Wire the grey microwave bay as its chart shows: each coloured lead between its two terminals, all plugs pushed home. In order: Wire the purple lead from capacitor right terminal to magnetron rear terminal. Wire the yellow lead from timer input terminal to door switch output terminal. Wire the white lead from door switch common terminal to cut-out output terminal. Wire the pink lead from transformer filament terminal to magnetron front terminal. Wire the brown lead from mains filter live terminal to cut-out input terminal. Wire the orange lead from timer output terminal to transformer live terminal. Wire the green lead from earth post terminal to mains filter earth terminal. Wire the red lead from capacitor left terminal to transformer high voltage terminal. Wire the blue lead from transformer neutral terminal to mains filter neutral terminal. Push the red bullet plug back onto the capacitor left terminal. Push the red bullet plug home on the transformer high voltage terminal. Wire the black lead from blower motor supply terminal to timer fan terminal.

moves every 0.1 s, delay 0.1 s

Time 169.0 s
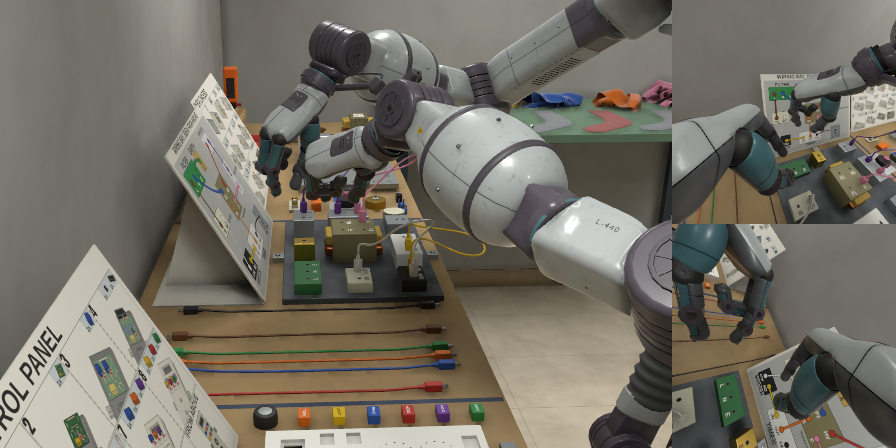C519 R477595574485598514432500427011t521536653i523580655m508554593e574574665 L504592550505579561600497496011t521464653i523419655m509446593e589575419

R485507467506485509500 L501499475498492500500e513497486
R486509467505484510500 L501499475498492500500
R485509468505484510500 L501498475498493500500
R486513469504484510500 L501498475498493500500
R485514469504484511500 L502499475498493500500
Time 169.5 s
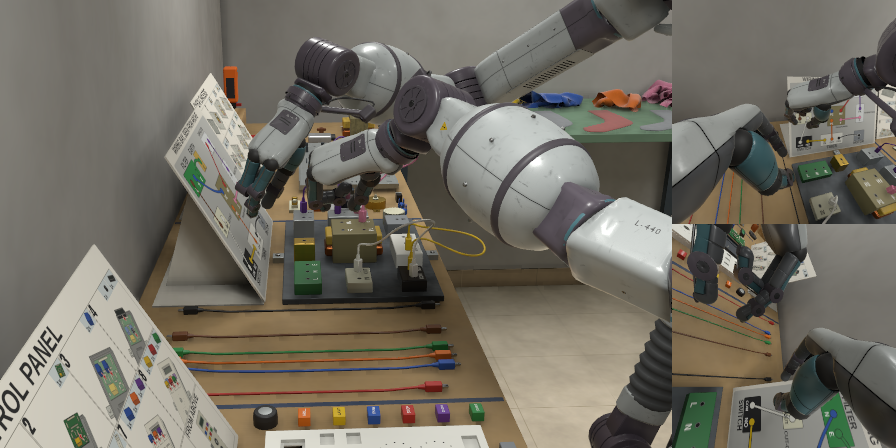C519 R469598558466592518453500412011t521536653i523580655m508554593e568575656 L504591538497581559600498508011t521464653i523419655m509446593e594574414

R486515470503485511500 L502499475498493500500
R486516470502485511500 L501498475499492500500
R486517472502484511500 L501498475498492500500e512493487
R485518472501484511500 L501499475498493500500e511492487
R485517472500484511500 L501498475498493500500e511492488
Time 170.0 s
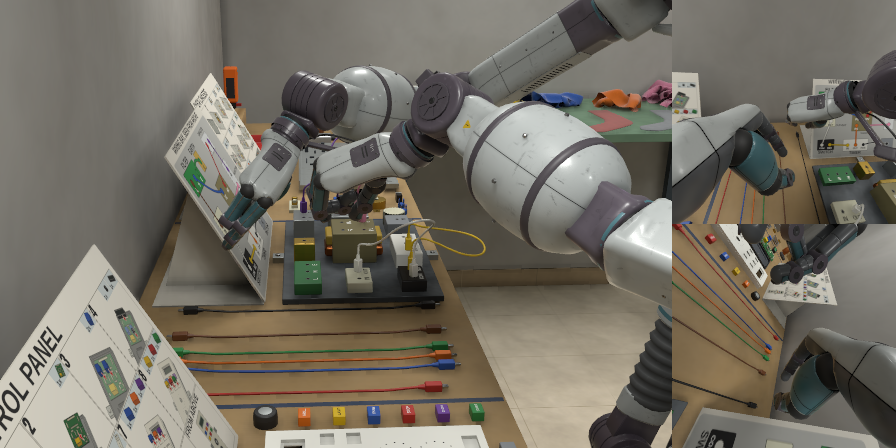C519 R459607540443581509483499401011t521536653i523580655m508554593e563576646 L504590522488583555597499524011t521464653i523419655m509446593e603570406

R485524472500485511500 L501500475498492500500e512494489
R484530474499486510500 L501498475498492500500
R486537481499489507500 L501499477498493500500
R489537491 L501499481499495500500
R494527498499498502500 L500499488499497500500
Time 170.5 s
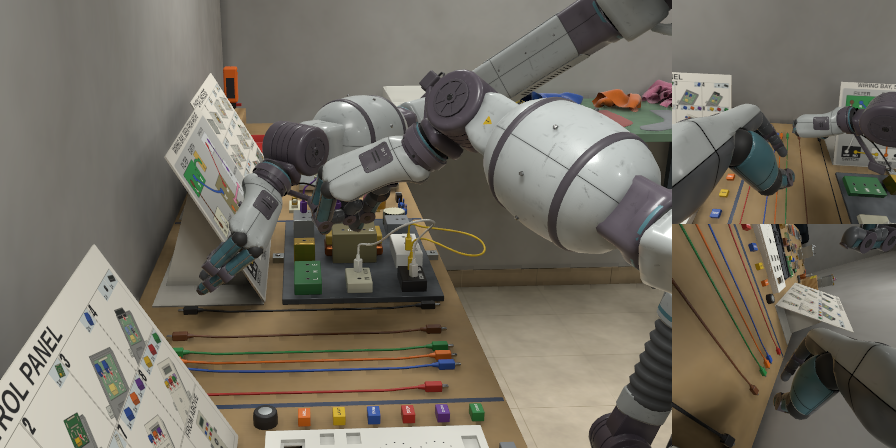C519 R451619527430571495506499400011t521536653i523580655m508554593e560577639 L504589510481584550593500535011t521464653i523419655m509446593e608568401

L500500495
R501503501
hold
hold
hold
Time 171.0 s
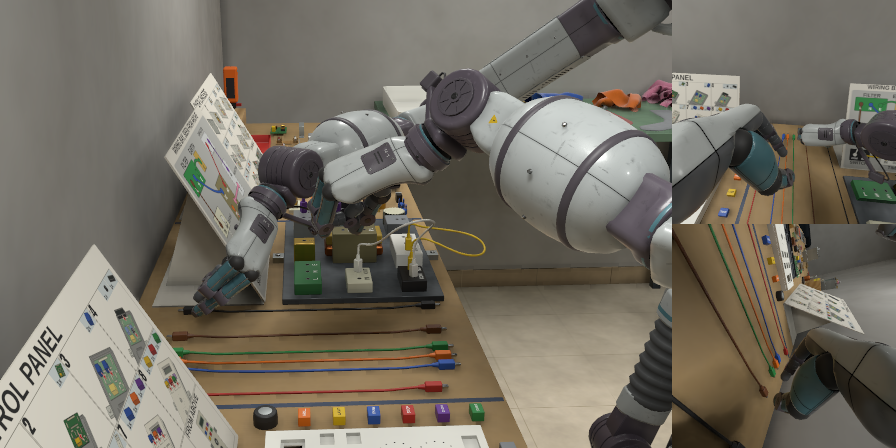C519 R450626526429570493508498400011t521536653i523580655m508554593e561579638 L504589507480585549593500538011t521464653i523419655m509446593e609567400

hold
R499499500 L501500500
hold
R500499499
hold
hold
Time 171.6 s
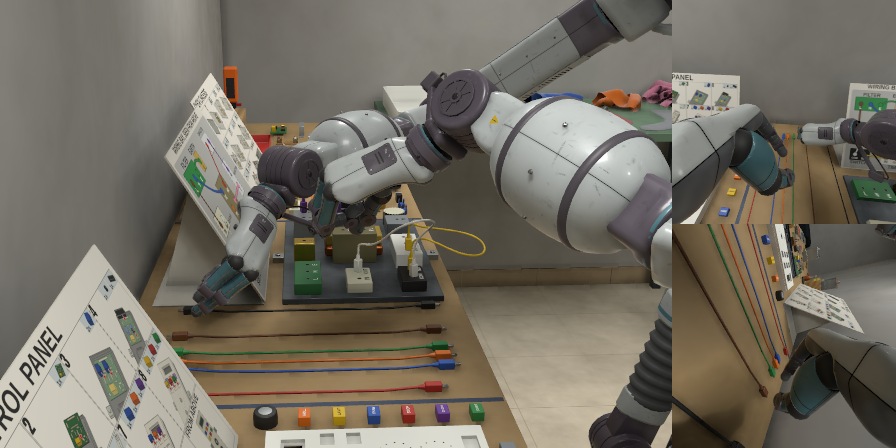C519 R449626526429570493508498400011t521536653i523580655m508554593e560578637 L504589507480585549593500538011t521464653i523419655m509446593e609567400

R494508499500501499500
R489516497500502499500
R487520496
R488519496501501500500
R490515499
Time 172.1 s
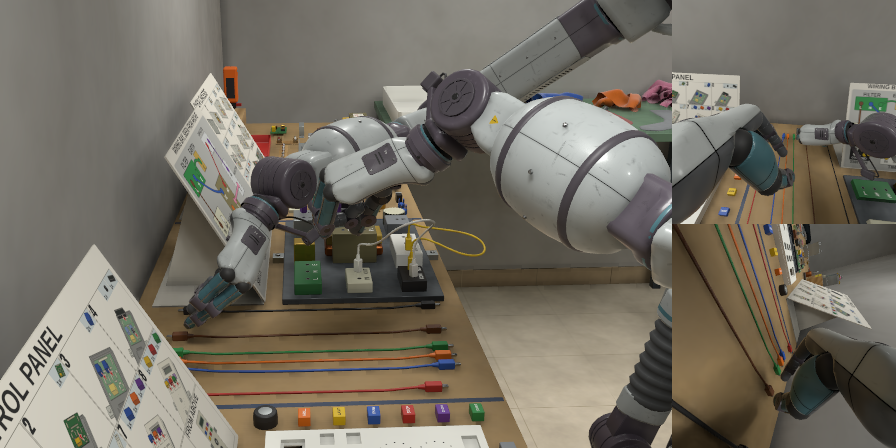C519 R445633525430571494506498400011t521536653i523580655m508554593e558579631 L504589507480585549593500538011t521464653i523419655m509446593e609567400

R494511500 L500499500
R497508500
R499506500
R500505500
R500504500
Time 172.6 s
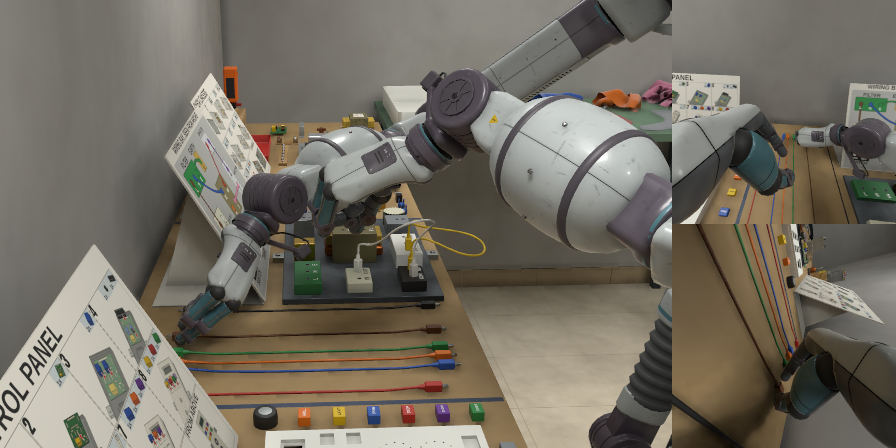C519 R443637525430571495506499400011t521536653i523580655m508554593e558580629 L504589507480585549593500538011t521464653i523419655m509446593e609567400

hold
hold
R501502500
R502500500
R502502500
